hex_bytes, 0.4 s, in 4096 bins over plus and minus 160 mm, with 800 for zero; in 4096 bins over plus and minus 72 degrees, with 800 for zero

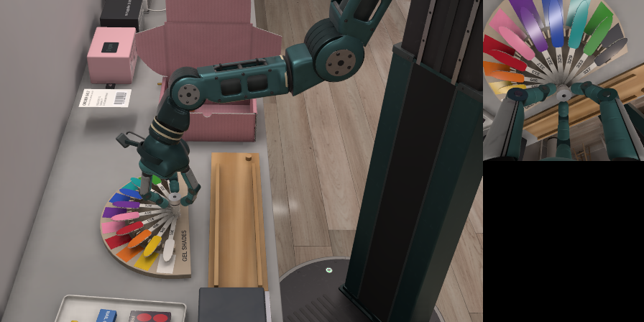R -112 826 886, 11 99 8, 83 -14 55, 29, tips 0 -23 152, 20 12 152, -20 12 152. Base. Camera 897, 2 64 77, 100 -3 0

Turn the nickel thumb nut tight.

7EB80D7EA80989736FC838007EF7FD81280A7FF7F480E7FD800800800
